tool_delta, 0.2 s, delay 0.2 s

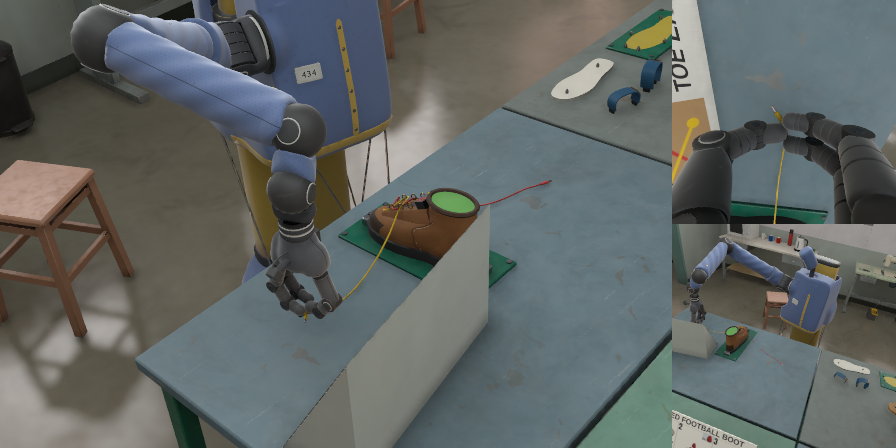R -144 1055 1183, -1 100 2, -80 -2 60, 0, tips 0 -8 158, 15 7 160, -15 10 159. Base. Camera 1911, -5 59 80, 100 9 0

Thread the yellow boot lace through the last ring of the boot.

R417496423497516443500t500503498i500497499m500500500 B500500500
